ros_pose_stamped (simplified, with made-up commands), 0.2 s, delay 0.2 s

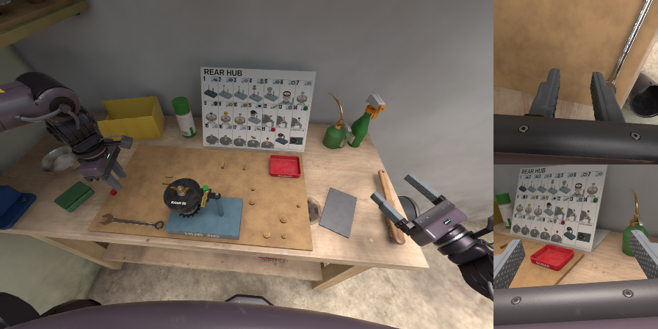R 414 -333 215, 86 51 0, 51 -86 0, 110. L 439 414 132, -1 -1 -100, -99 -16 1, 32. Base. Camera 130 6 623, 63 5 -78, 8 -100 0
right_pose: {position: {x: 0.4142, y: -0.3327, z: 0.2146}, orientation: {x: -0.682, y: -0.186, z: -0.683, w: 0.187}}
right_gripper: {position: 0.1100}
left_pose: {position: {x: 0.4387, y: 0.4144, z: 0.1317}, orientation: {x: 0.761, y: -0.649, z: 0.000, w: 0.004}}
left_gripper: {position: 0.0315}
base: {forward: 0.0000, left: 0.0000, turn_left: 0.000}

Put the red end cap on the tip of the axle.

right_pose: {position: {x: 0.4143, y: -0.3328, z: 0.2145}, orientation: {x: -0.681, y: -0.185, z: -0.683, w: 0.187}}
left_pose: {position: {x: 0.4545, y: 0.4867, z: 0.0836}, orientation: {x: 0.844, y: -0.536, z: 0.001, w: -0.001}}
base: {forward: -0.0001, left: 0.0000, turn_left: 0.000}
